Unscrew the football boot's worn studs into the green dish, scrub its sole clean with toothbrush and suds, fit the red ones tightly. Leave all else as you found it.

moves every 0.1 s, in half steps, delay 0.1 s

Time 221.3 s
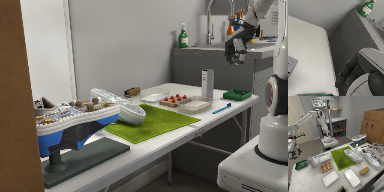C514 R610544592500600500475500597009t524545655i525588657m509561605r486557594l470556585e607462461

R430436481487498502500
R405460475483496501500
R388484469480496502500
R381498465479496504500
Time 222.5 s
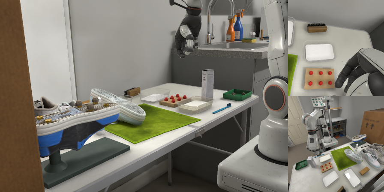C514 R545535565504593463477537590009t524545655i525588657m509561605r486557594l470556585e595464464

R401502424487508487500
R405500421489510487500
R407500415492512486500
R410500413495514485500
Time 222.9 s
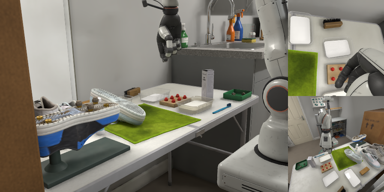C514 R524535548510589455489546588009t524545655i525588657m509561605r486557594l470556585e588465465

R416500411498514485500
R418502408499516486500
R420502400502516485500
R425502400505516484500
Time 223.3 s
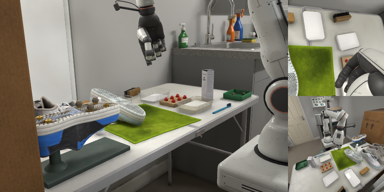C514 R505535528514587453505546588009t524545655i525588657m509561605r486557594l470556585e580466463

R429502398508518486500
R432502396510520487500
R438504390513520489500
R442506387515518490500
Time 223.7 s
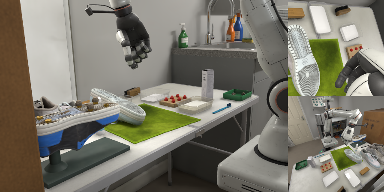C514 R487536503517590460525535590009t524545655i525588657m509561605r486557594l470556585e568469457

R448504386516518493500
R450504383519520495500
R455506381522520499500
R462508381521518501500
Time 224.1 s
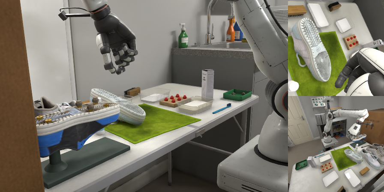C514 R477538481515594471538521590009t524545655i525588657m509561605r486557594l470556585e561471451

R469508378521518504500
R473510376523518505500
R479510373524518507500
R484512376524518510500
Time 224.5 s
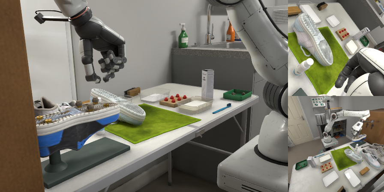C514 R468540452508599490552504585009t524545655i525588657m509561605r486557594l470556585e553476437

R490510386522516511500
R493510404518514509500
R496506446510508503500
hold
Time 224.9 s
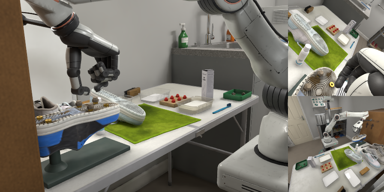C514 R466542433502600504560496580009t524545655i525588657m509561605r486557594l470556585e549480428

hold
hold
hold
hold
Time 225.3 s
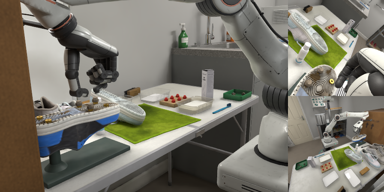C514 R465543432502600504560496580009t524545655i525588657m509561605r486557594l470556585e548481427

R503498502
R505498503
hold
hold
hold
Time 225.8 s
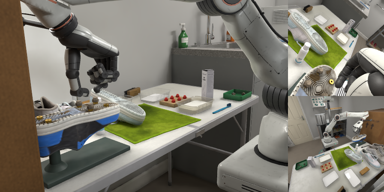C514 R466542433502600504560496580009t524545655i525588657m509561605r486557594l470556585e549481427

R497518505
R493538508
R496544507
R501534503
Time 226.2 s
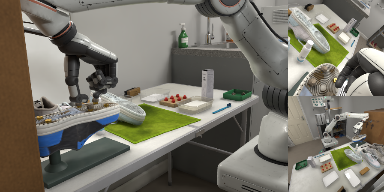C514 R465548434503600504560496580009t524545655i525588657m509561605r486557594l470556585e548482427

R503516499
R503504499
hold
hold
Rt500505500i501494500
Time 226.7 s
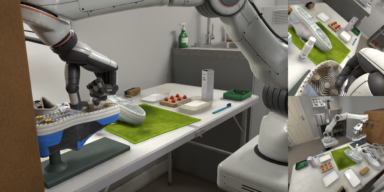C514 R465552434502600504560496580009t524545655i525588657m509561605r486557594l470556585e547482427

hold
Rt500504500i501494500
Rt500498500i500494500
Ri500494499
